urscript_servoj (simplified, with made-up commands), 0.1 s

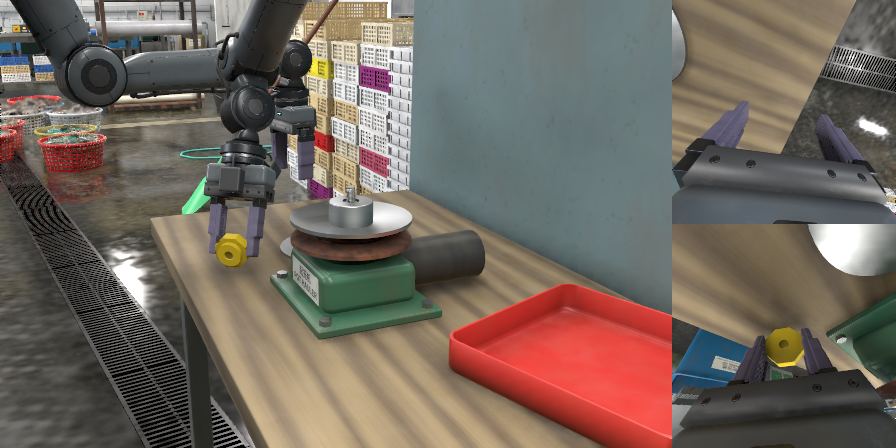R joints 69 -7 -120 73 -76 2 -51, 303 -15 37, -27 -27 -92, 70 -71 0, 47. L joints 19 -1 3 78 -15 -97 12, 540 241 81, 0 0 -100, 0 100 0, 94. Torso joints 545. Camera -78 -931 380, 50 81 -30, 85 -52 0
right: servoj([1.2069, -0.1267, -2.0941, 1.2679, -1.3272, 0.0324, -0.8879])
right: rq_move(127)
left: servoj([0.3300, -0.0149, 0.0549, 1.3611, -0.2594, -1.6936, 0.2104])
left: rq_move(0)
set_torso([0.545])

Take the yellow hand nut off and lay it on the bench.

right: servoj([1.2268, 0.0388, -2.0671, 1.5571, -1.1713, -0.2252, -0.7999])
right: rq_move(153)
left: servoj([0.3294, -0.0140, 0.0538, 1.3587, -0.2594, -1.6912, 0.2110])
set_torso([0.546])
